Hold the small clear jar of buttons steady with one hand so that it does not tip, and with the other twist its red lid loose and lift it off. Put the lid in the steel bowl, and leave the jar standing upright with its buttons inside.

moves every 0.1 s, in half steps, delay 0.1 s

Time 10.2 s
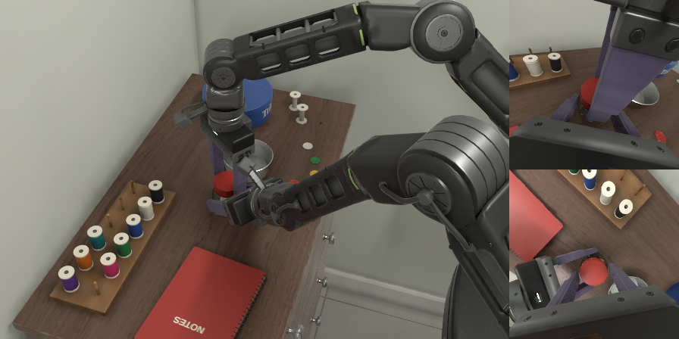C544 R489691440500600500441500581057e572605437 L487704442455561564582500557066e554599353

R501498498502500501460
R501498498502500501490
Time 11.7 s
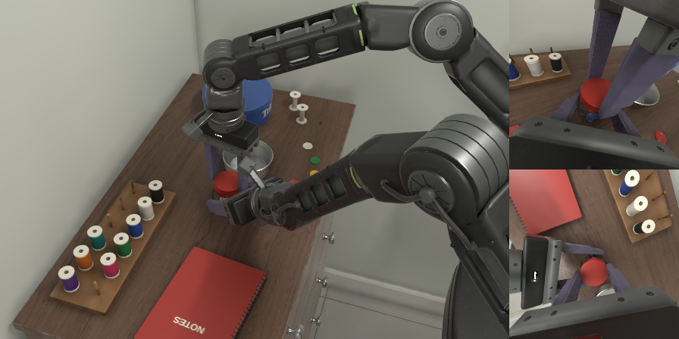C544 R489691440500600500405500532056e572606440 L487704442455562564582500557066e554599353

R503498500500400500500e501512520
R501498498499400502500
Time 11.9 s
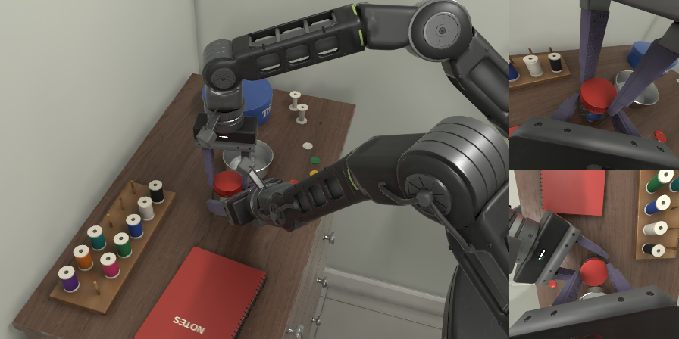C544 R489691440500600500400500494056e572607442 L487704442455561565582500557066e554599353

R501498498500400500500
R501498498500400500500
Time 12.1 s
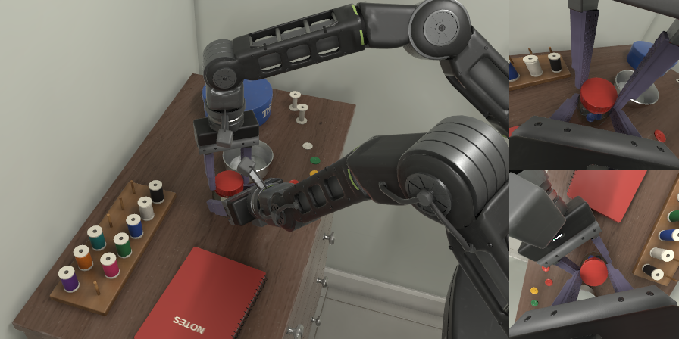C544 R489691440500600500410500457056e572608443 L487704442455562564582501557066e554599353

R503498497500400500500 L501498498
R503498500500400500500
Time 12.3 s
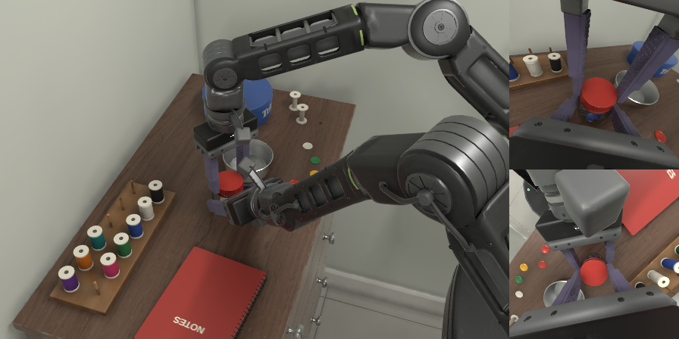C544 R489691440500600500433500426056e572609445 L487704442455562564582500557066e554599353

R504498498500400500500e499504504
R503498500498400499500e498500496
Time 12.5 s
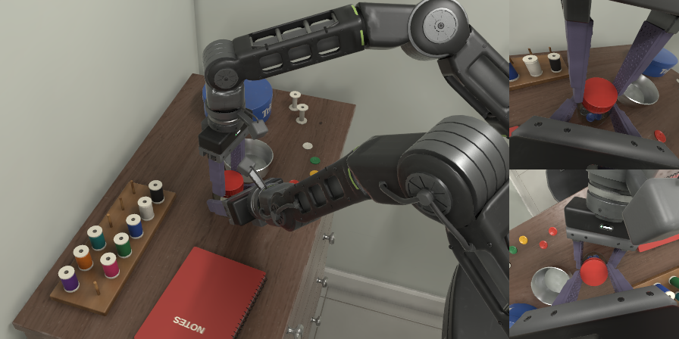C544 R489691440500600501457500410056e572609445 L488704442455561565582500557066e554599353

R503498497498400499500
R501498498500400500500e497502497
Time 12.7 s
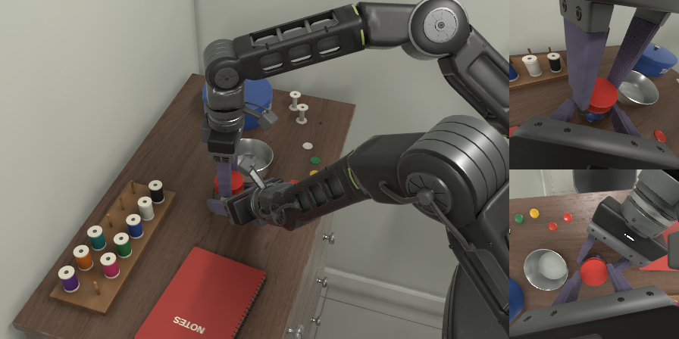C544 R489691440500600500504500400056e572609445 L488704442455562564582501557066e554599353

R503498500500400500500
R503498500500400500500e497504500
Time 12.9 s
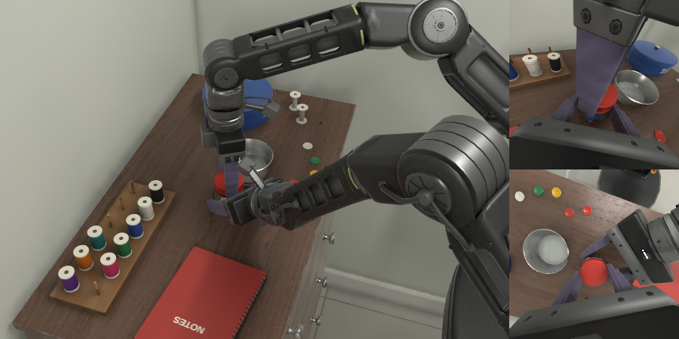C544 R489691440500600500541500409056e572609445 L487704442455562564582500557066e554599353

R503498500501400498500
R503498500501400498500e496504499
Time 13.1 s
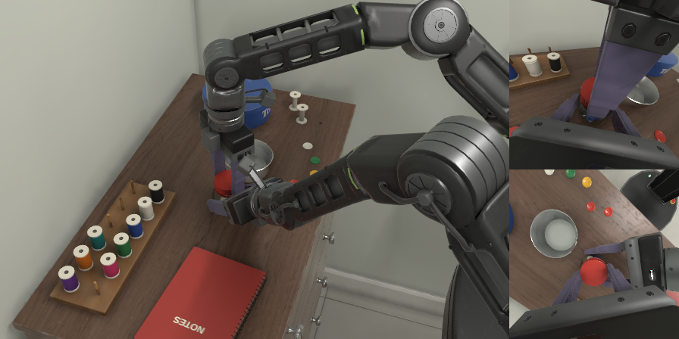C544 R489691440500600500572500431056e572609445 L488704442455562564582500557066e554599353

R503498500500400500500e497500497
R503498500500402500500
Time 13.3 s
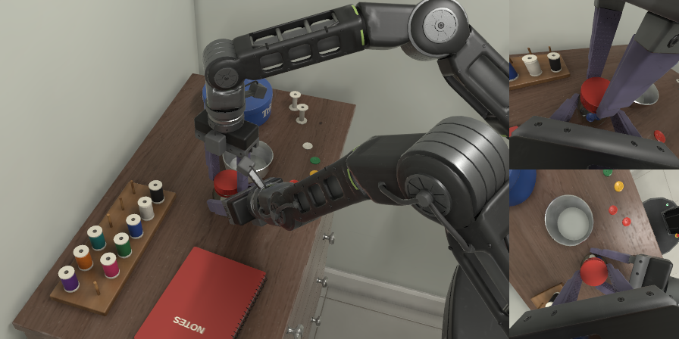C544 R489691440500600500593500464056e573609445 L487704442455562564582500557066e554599353

R503498500501402498500e495502496
R503498500501400498500
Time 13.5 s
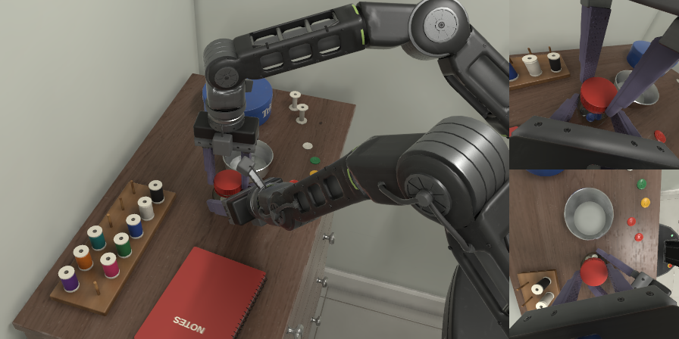C544 R489691440500600500600500501056e572609445 L487704442455562564582500557066e554599353

R503498500500400500500e495502496
R502498501500404500500
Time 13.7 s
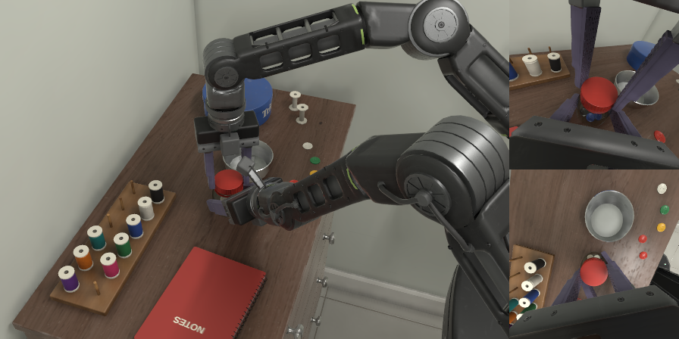C544 R489691440500600500596500530056e572609445 L487704442455562565582500557066e554599353

R502498501503420500500
R501498498503444500500
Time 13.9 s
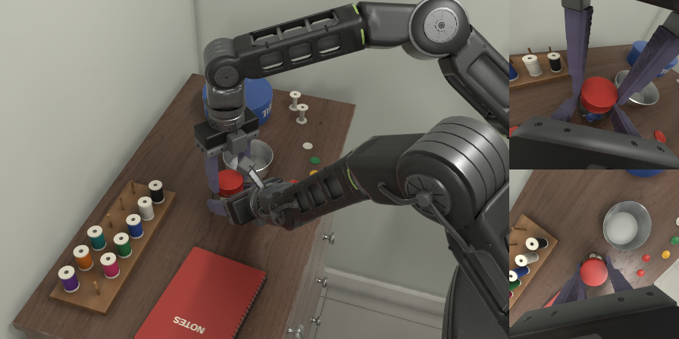C544 R489691440500600500573500568056e572610446 L487704442455562565582500557066e554599353

R501494498500470500500
R501488498e498496493
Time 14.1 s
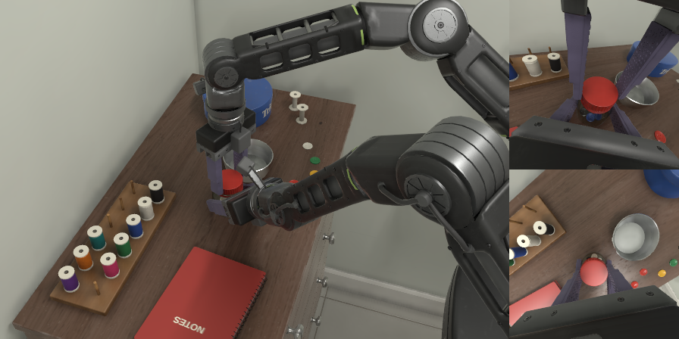C544 R489690440500600500560500580056e572610446 L487704442455562565582500557066e554599353

R503480500e499490486
R503474497e500490487
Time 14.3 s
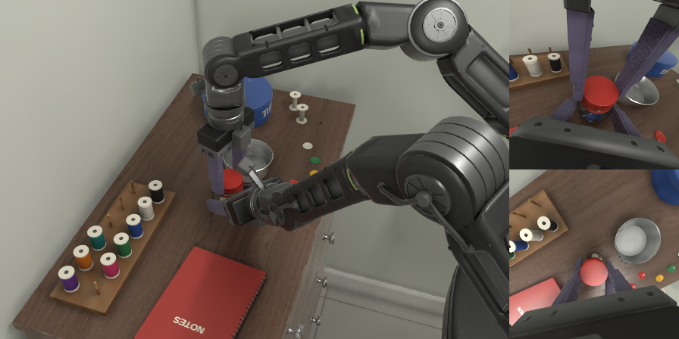C544 R489689440500600500559500581056e573608445 L487704442455562565582500557066e554599353

R501476498
R500484497
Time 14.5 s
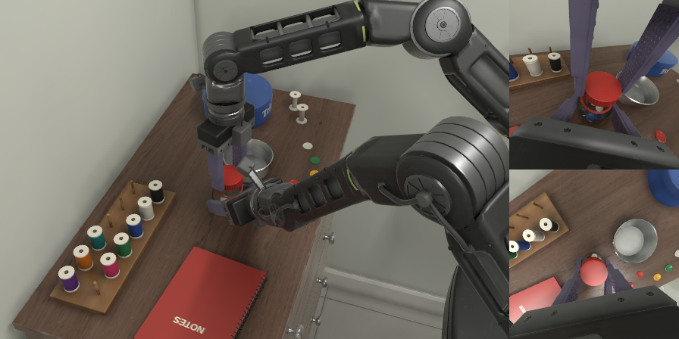C544 R489686440500600500559500581056e573607444 L487704442455561565582500557066e554599353

R501492498
hold
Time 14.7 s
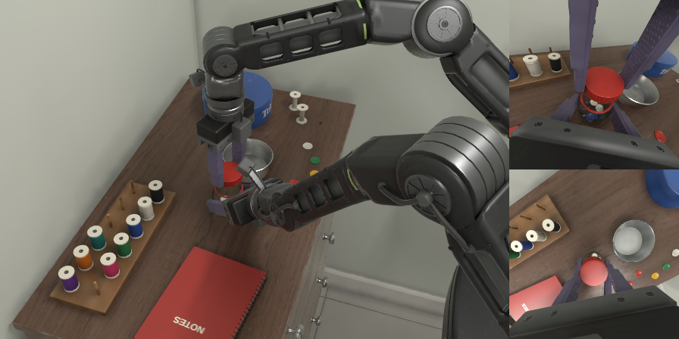C544 R489685440500600500559500581056e573607444 L487704442455561565582500557066e554599353

R503498497
hold
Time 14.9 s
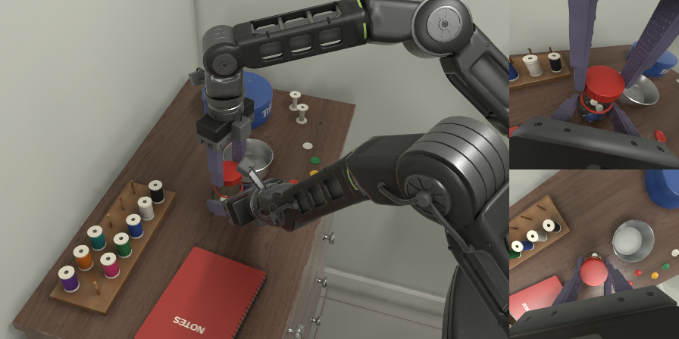C544 R489685440500600500559500581056e573607444 L487704442455561565582500557066e554599353

hold
hold
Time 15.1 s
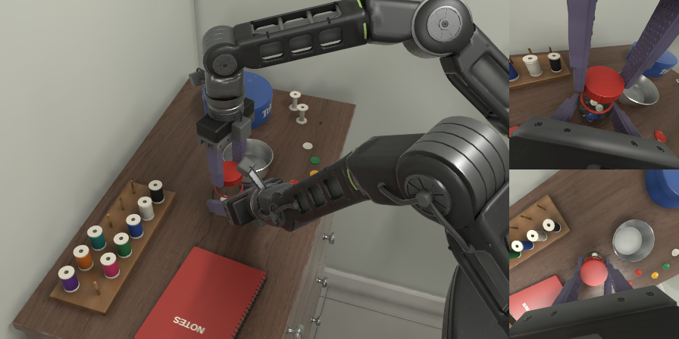C544 R489685440500600500559500581056e573607444 L487704442455561565582500557066e554599353

R506498511 L501498498500498500519
R512498529
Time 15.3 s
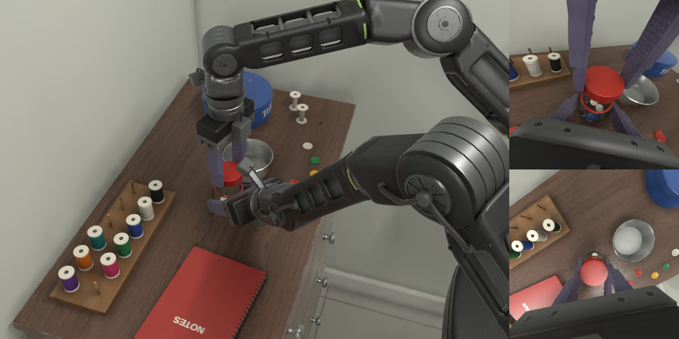C544 R489685441500600500559500581056e573607444 L487704442455562564582500558066e554599353

R520498554 L503498500500500500500
R527500573
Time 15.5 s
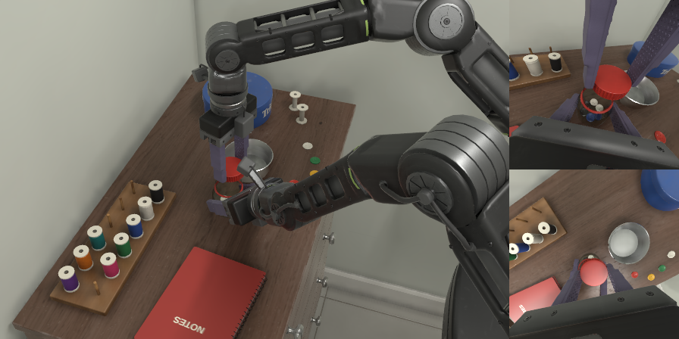C544 R491685447500600500559500581056e575607446 L487704442455562564582500558067e554599354

R530506584
R530516584
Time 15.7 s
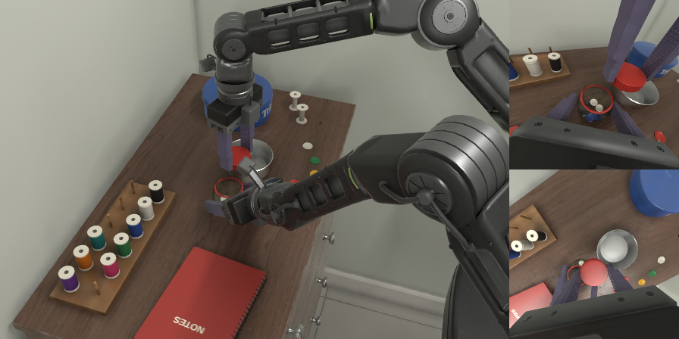C544 R494686457500600500559500581056e578607450 L487704442455562564582500558085e554599354

R525532569
R518546550 L501496496
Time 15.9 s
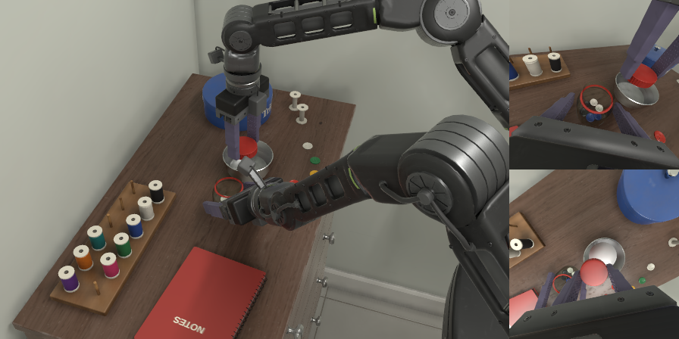C544 R497688464500600500559500581056e579607452 L487704442455562564582500558085e554599354

R509554526 L505492491
R505556507 L512484484
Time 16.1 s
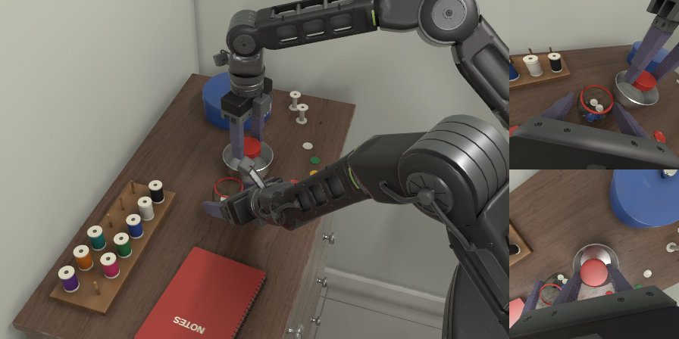C544 R498696469500600499559500581056e580610455 L488703441455562564582500558085e554598353

R503550500 L520468470
R501538498502500501510 L528456461
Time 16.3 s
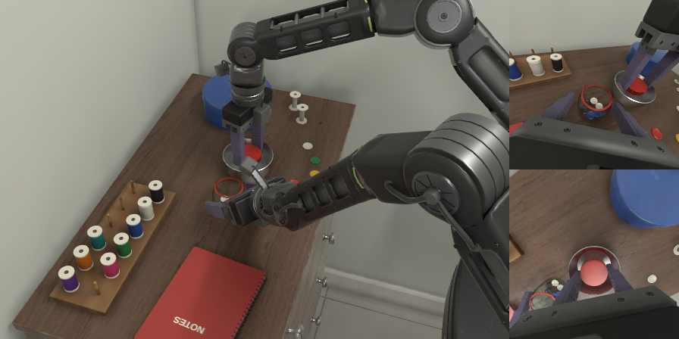C544 R498702469500600500559500581056e579611456 L490700438455562564582500558085e556595350

R503522497502500501505 L535446453
R503510497 L536438449
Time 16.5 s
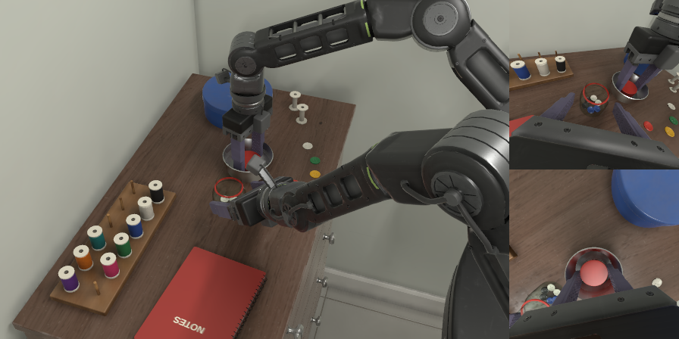C544 R498704469500600500559500581056e579612456 L492696435455561565582500557085e558593348

R500502497 L537430448
R500500497 L537428448500500500524
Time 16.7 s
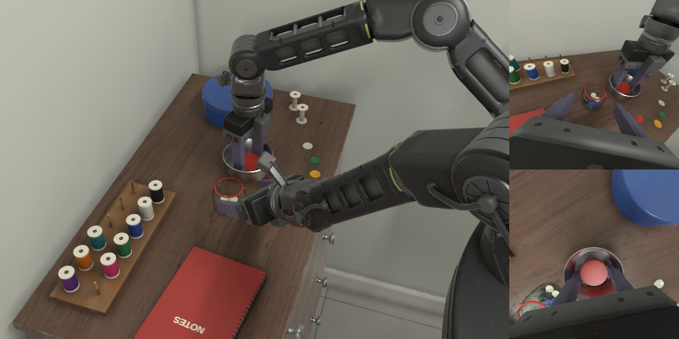C544 R498705469500600500559500581064e578612456 L497687428454561565582500558085e565584337

L535430451
L531436455
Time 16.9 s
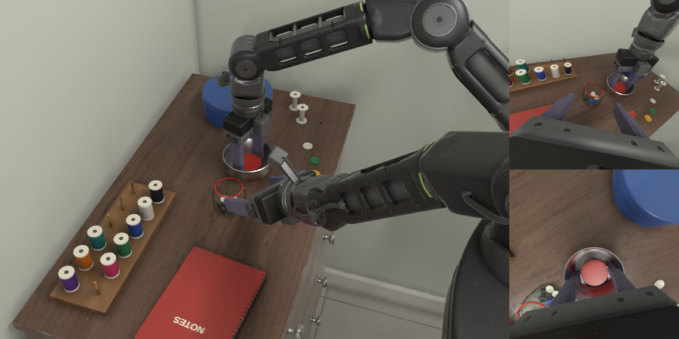C544 R498706469500600500559500581061e578612456 L501679422454561565582500558085e570580328

L523452467
L514470481
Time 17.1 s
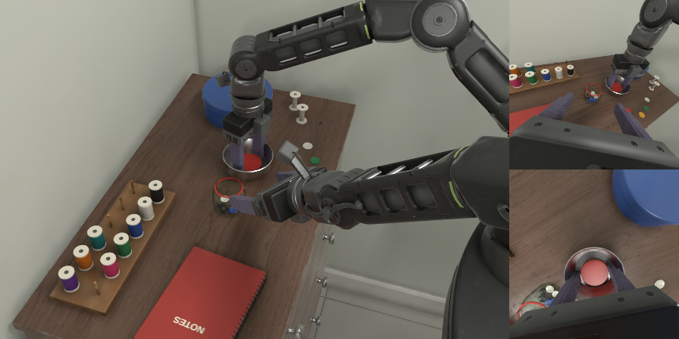C544 R498705469500600500559500581061e578612456 L504673419454561565582500557100e574578322

L508486491
hold
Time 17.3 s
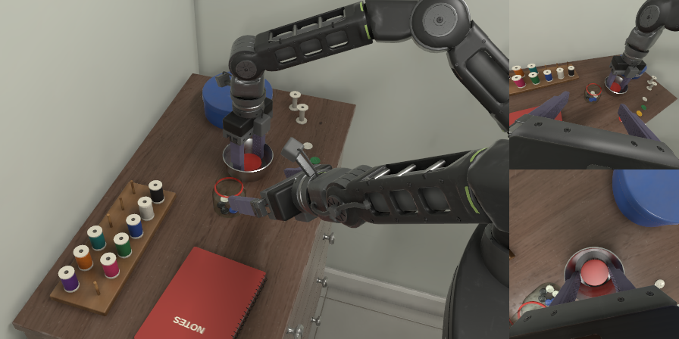C544 R498706469500600500559500581061e578612456 L504672418455561565582500558109e575578320

hold
hold
R501490498 L501498498
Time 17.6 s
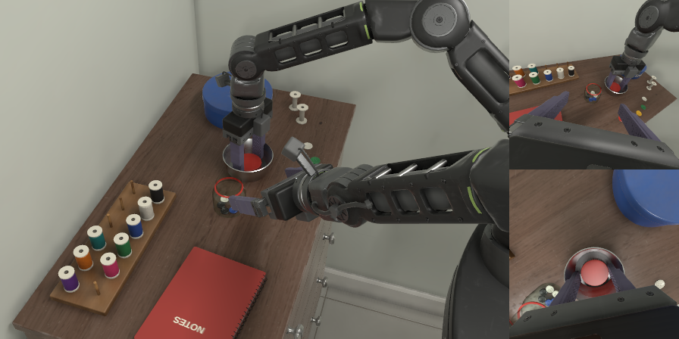C544 R498706469500600500559500581061e578612456 L505672418455561564582500558109e576578320

R501478498
R503462497
